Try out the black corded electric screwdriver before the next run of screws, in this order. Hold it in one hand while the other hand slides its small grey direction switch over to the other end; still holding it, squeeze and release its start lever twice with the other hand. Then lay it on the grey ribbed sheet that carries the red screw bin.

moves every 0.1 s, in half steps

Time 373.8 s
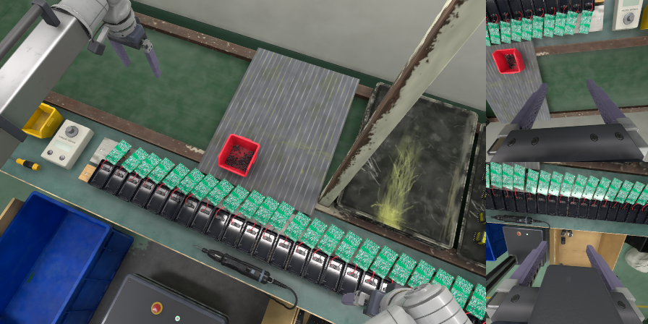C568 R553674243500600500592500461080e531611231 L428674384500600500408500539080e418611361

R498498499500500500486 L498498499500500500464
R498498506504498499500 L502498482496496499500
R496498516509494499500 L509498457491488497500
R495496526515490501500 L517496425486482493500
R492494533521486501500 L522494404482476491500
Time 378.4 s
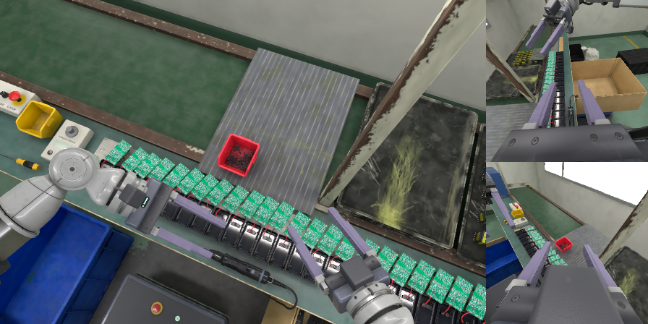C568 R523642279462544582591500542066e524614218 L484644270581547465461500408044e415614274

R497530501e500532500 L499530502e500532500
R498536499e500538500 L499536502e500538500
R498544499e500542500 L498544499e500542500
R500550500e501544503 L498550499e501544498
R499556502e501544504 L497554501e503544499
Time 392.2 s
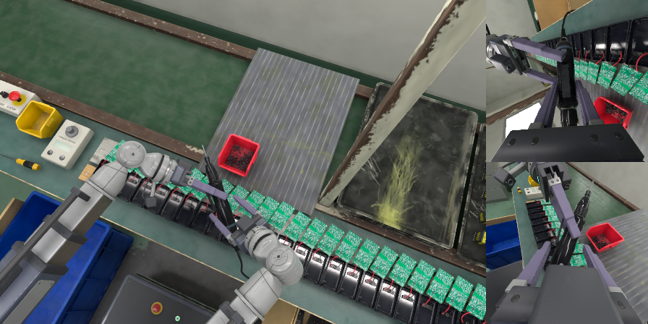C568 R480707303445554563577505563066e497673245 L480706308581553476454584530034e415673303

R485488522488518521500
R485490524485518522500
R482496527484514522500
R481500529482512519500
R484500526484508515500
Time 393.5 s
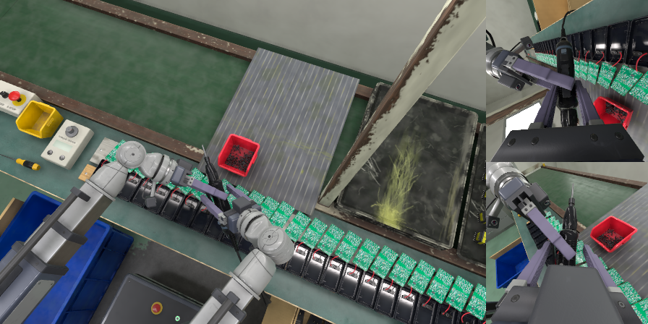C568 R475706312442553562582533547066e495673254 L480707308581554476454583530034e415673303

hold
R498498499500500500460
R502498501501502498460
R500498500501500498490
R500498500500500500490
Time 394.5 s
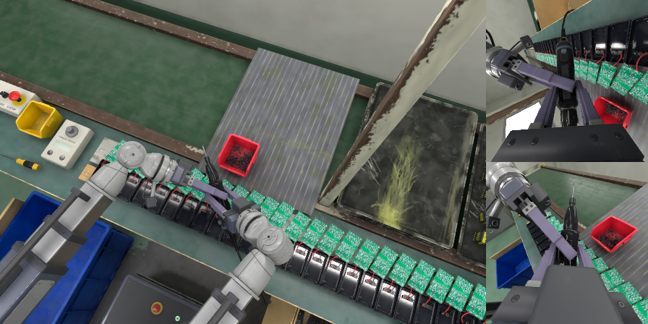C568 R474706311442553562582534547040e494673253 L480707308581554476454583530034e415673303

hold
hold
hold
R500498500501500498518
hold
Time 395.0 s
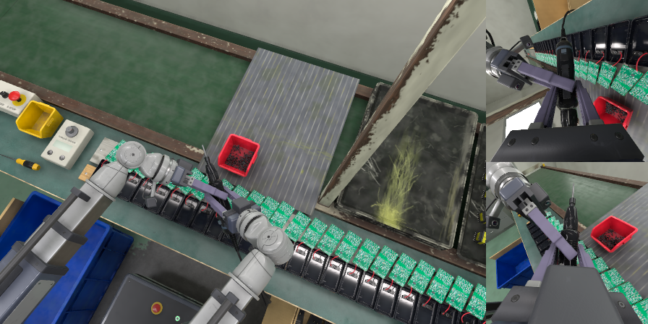C568 R474706312443553562582533547040e494673253 L480706308581554476454583530034e415673303

hold
hold
hold
R500498500500500500500
hold
hold
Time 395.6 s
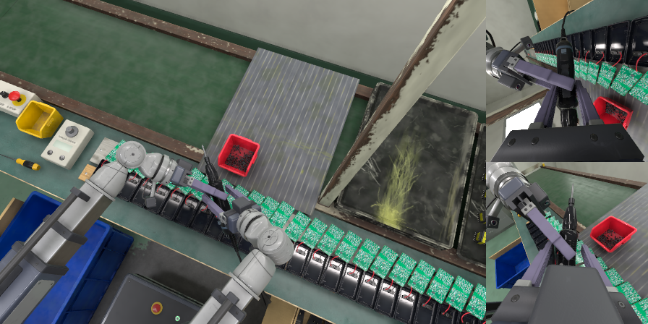C568 R475706312443553562582533547058e494673253 L480707308581554476454583530034e415673303

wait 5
R498496499500500500460
R498496499500500500460
R498498499500500500460
hold
R498498499500500500460
R503500499501500498460
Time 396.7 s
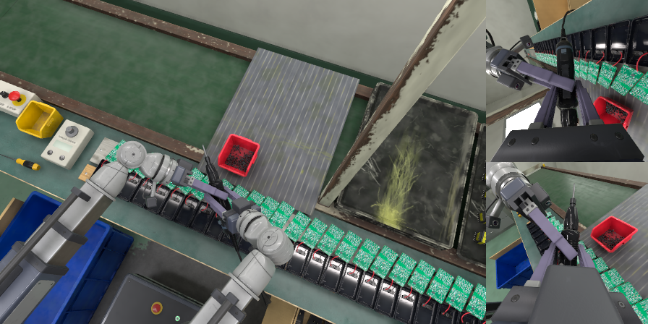C568 R474706311442553562582533547040e494673253 L480706308581553476454583530034e415673303

R500498500500500500490
R500498500500500500490
R500498500500500500490
R500498500501500498490
hold
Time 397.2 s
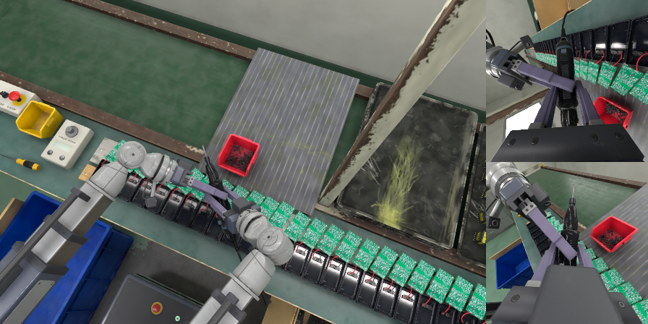C568 R474706311443553562582533547040e494673253 L480706308581553476454583530034e415673303

hold
hold
hold
hold
hold
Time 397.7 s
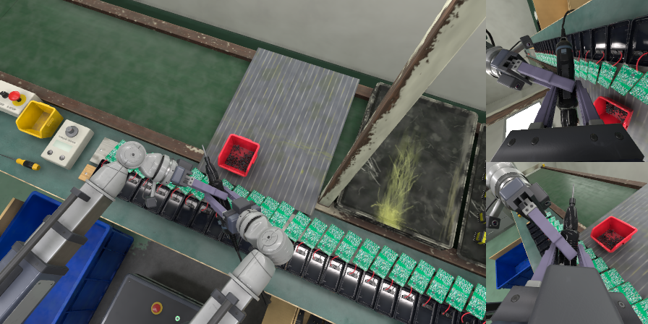C568 R474706311443553562582533547040e494673253 L480706308581553476454583530034e415673302

R500498500500500500518
hold
hold
hold
hold
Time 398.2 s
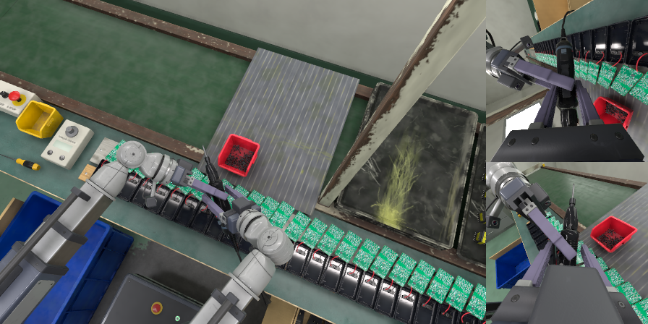C568 R475706312443553562582533547058e494673253 L480707308581554476454584530034e415673303

hold
hold
hold
R507488486504502501500
R518480473509504503500
R530472464513508505500
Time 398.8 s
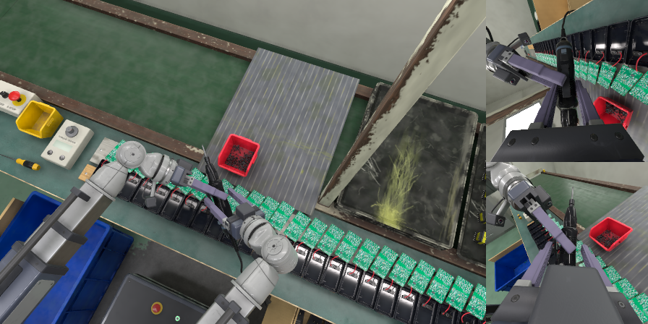C568 R477704308443549566582533547058e495673250 L480706308581554476454584530034e415673303

R538468467518510502500 L499498502
R544476484517516494500 L506500513494496504500
R546488502516520485500 L513502528487490506500
R545494512514522480500 L521506546479484511500
R543496516512522479500 L526510558476480514500
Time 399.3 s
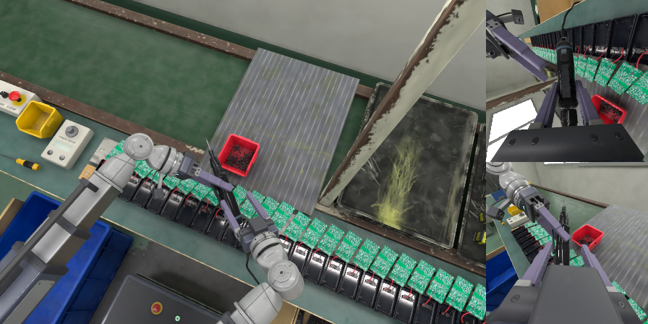C568 R489700306459543581591517537058e496673239 L483708315579556476446583516034e419673308

R544494518512524479500 L530510564473478516500
R544492514512524479500 L530508564471476515500
R533490508509518482500 L529508562471476515500
R524492504507514488500 L527508561471476515500
R512494502503508492500 L527508559473476516500
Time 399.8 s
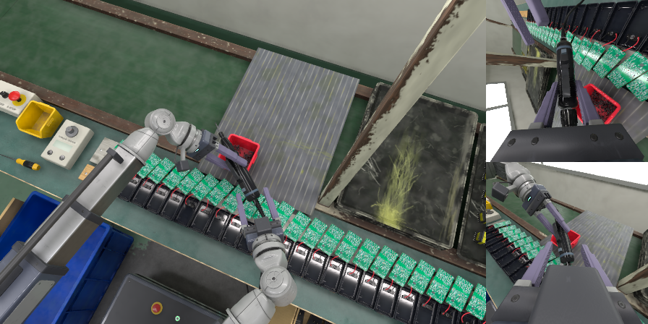C568 R499699309480541589598500521058e493673236 L492712332575562477434573483034e430673324

L526508556473476516500
L527508555472478513500
R500498500 L527506555472478513500
L526506556472476513500
L527506555471474515500
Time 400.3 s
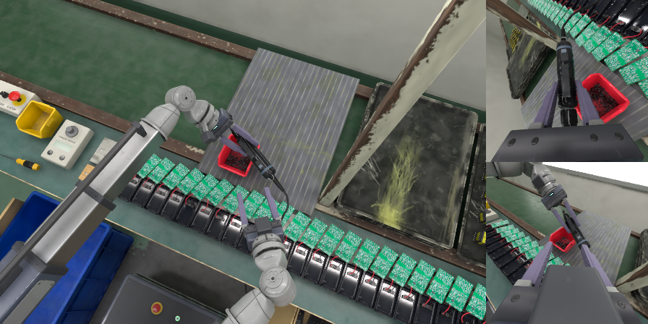C568 R499699309481541589598500521058e493672236 L499715347570568476431554453034e441672340

L526506550472476513500
L526504550472476513500
L526504550472476513500
L526502550470476512500
L529502549472476513500
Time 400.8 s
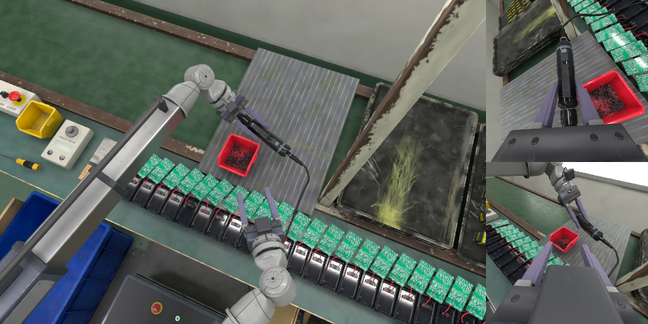C568 R499699309481541589598500521058e493672236 L507717361565571472438529427034e451672355

L528502546472478513500
L528500544471478515500
L528500544472476513500
L521498535479482510500
L513496522485488505500
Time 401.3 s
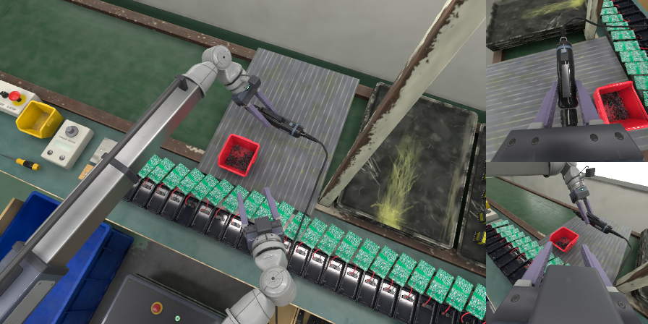C568 R499699309481541589598500521058e493672236 L515718372561573468450503414034e462672370

L505496510
L499494502496498499500
hold
hold
hold
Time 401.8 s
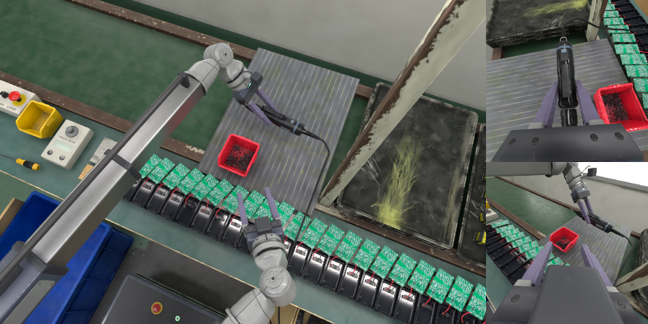C568 R499699309481541589598500521058e493672236 L515718372560572467451501413034e463672372

hold
hold
L498498499
R498506499e500512500 L498506499e498512499
R498522499e500526500 L498520499e498526499
R498538499e500538500 L498536499e500538500
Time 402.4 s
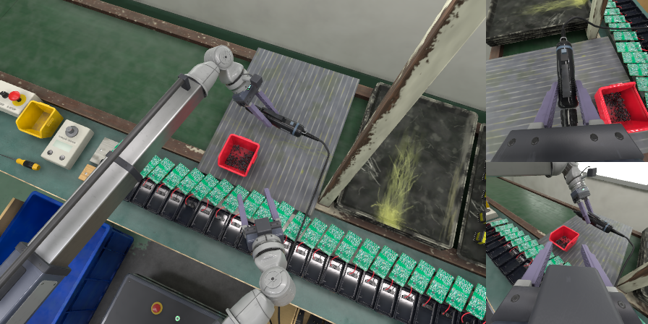C568 R499702309481541589598500521058e493675236 L515722372561572467451501413034e463675372

R498550499e499544502 L498548499e503544499
R499554497e499546502 L498554499e505546498
R499552497e499546502 L499550497e504546499
R498546499e500544500 L498546499e502544501
R498546499e500544500 L498546499e500544500
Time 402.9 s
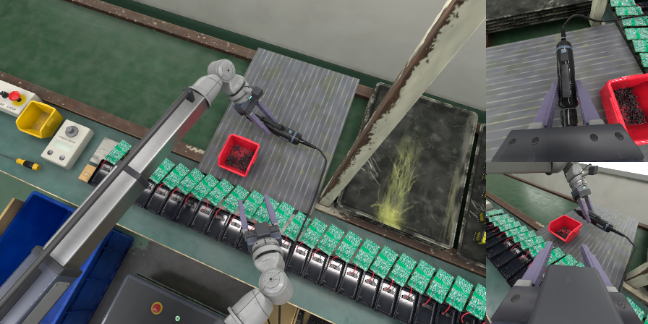C568 R499716309481542589598500521058e493687236 L515735372560573468451501413034e463687372

R498546499e500544500 L498546499e500544500
R499542497e500544500 L498544499e499544502
R499534497e499544496 L498534499e494544504
R498518499e499528497 L498518499e497528503
hold
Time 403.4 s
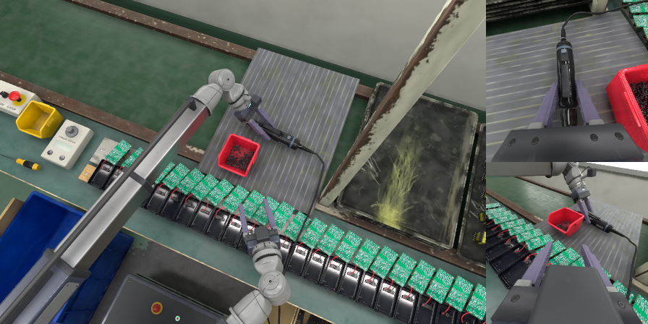C568 R499724309481541589598500521058e493699236 L515744372561572467451501413034e463699372

R498496499500500500500
hold
hold
L498498499500500500518
hold
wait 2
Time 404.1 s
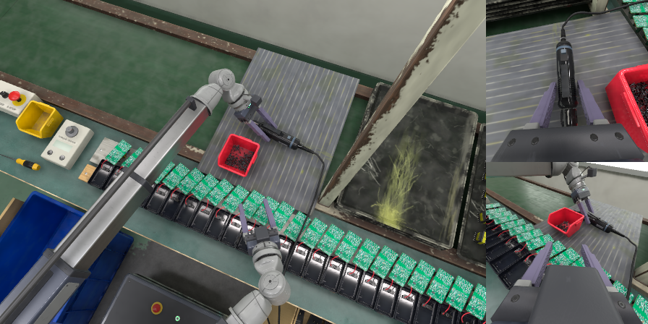C568 R499724309481541589598500521058e493698236 L515744372561572467451501413046e463698372

hold
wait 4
R498496499
R498488499e500492500 L499488497e500492500
R498474499e500476500 L499474497e500476500
R498458499e500462500 L498458499e500462500
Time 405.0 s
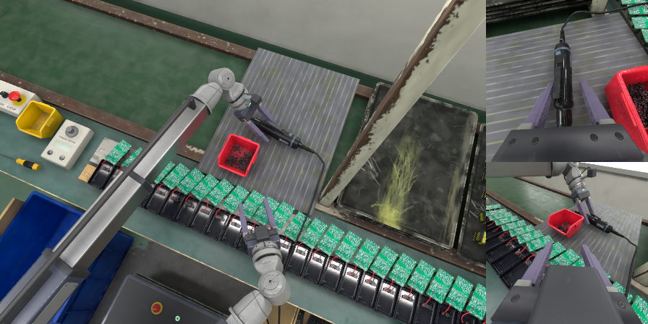C568 R499722309481541589598500521058e492696236 L515742372561572467451501413052e463696372

R501446498e501456498 L500446500e497456503
R501438498e501454496 L500438500e494454504
R498440499e501454498 L498440499e495454502
R498446499e498456499 L498446499e497456501
R498450499e500456500 L498448499e500456500
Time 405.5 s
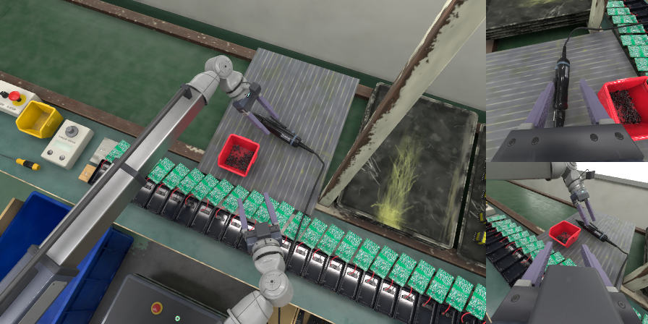C568 R499708309481539590598500521058e493684235 L515728372562571466451501413052e462684372

R498450499e500456500 L500448500e500456500
R498448499e500456500 L500448500e500456500
R500452500e500456500 L500452500e503456499
R500464500e501460503 L499464497e505460498
R498480499e499478502 L499480497e503478497
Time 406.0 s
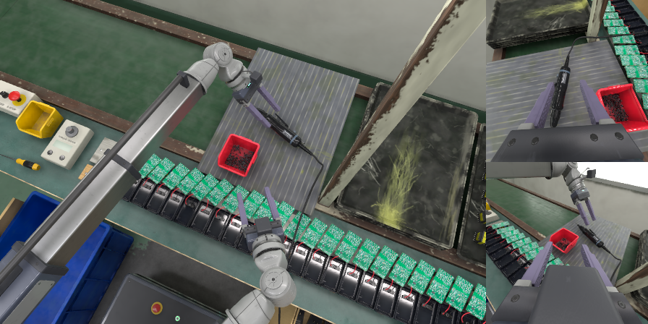C568 R499697309481540589598500521058e493672236 L515717372561572467451501413052e463672372

hold
hold
hold
hold
hold
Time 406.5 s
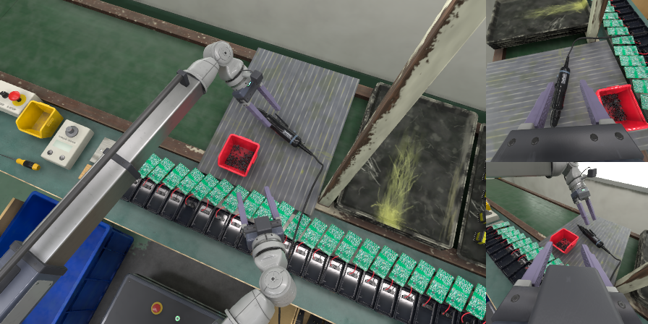C568 R499697309481541589598500521058e492671236 L515716372561572467451501413052e463671372

hold
hold
hold
hold
hold
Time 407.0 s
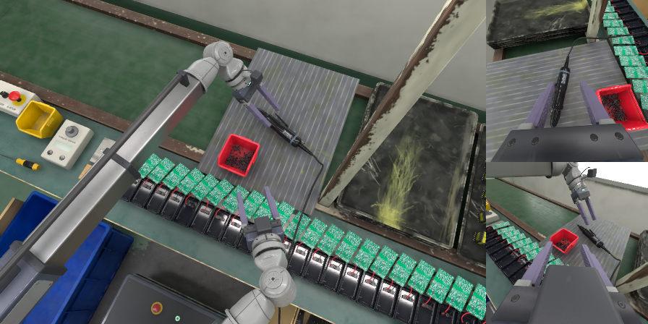C568 R499697309481541589598500521058e492671236 L515716372561572467451501413052e463671372

hold
hold
hold
hold
hold
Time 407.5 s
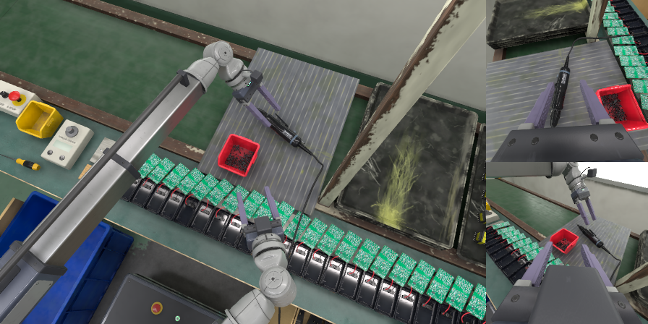C568 R499697309481541589598500521058e492671236 L515716372561572467451501413052e463671372

done
